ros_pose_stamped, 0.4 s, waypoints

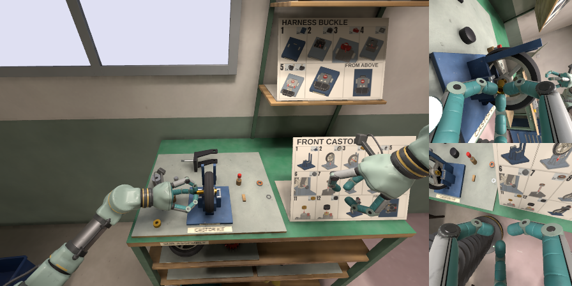R 434 -307 230, 28 28 -92, -20 -92 -34, 26, tips 0 -21 133, 18 10 132, -18 10 132. L 518 91 95, 38 -89 -25, 25 -16 96, 12, tips 0 14 132, 12 -7 133, -12 -7 133. Base. Camera 112 4 614, 80 5 -60, 6 -100 0
right_pose: {position: {x: 0.4338, y: -0.3071, z: 0.2296}, orientation: {x: -0.972, y: 0.122, z: -0.123, w: 0.158}}
right_gripper: {position: 0.0256}
right_thumb: {thumb_x: 0.0000, thumb_y: -0.0207, thumb_z: 0.1327}
right_index: {index_x: 0.0183, index_y: 0.0103, index_z: 0.1324}
right_middle: {middle_x: -0.0181, middle_y: 0.0102, middle_z: 0.1325}
left_pose: {position: {x: 0.5177, y: 0.0913, z: 0.0954}, orientation: {x: 0.758, y: 0.221, z: 0.070, w: 0.610}}
left_gripper: {position: 0.0115}
left_thumb: {thumb_x: 0.0000, thumb_y: 0.0136, thumb_z: 0.1322}
left_index: {index_x: 0.0116, index_y: -0.0069, index_z: 0.1328}
left_middle: {middle_x: -0.0123, middle_y: -0.0070, middle_z: 0.1331}
base: {forward: 0.0000, left: 0.0000, turn_left: 0.000}

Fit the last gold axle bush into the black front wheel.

right_gripper: {position: 0.0259}
right_index: {index_x: 0.0183, index_y: 0.0104, index_z: 0.1323}
right_middle: {middle_x: -0.0182, middle_y: 0.0103, middle_z: 0.1324}
left_pose: {position: {x: 0.5182, y: 0.0881, z: 0.0983}, orientation: {x: 0.755, y: 0.216, z: 0.065, w: 0.615}}
left_gripper: {position: 0.0000}
left_thumb: {thumb_x: 0.0000, thumb_y: 0.0097, thumb_z: 0.1297}
left_index: {index_x: 0.0033, index_y: -0.0033, index_z: 0.1276}
left_middle: {middle_x: -0.0050, middle_y: -0.0029, middle_z: 0.1284}
base: {forward: 0.0001, left: -0.0001, turn_left: 0.000}
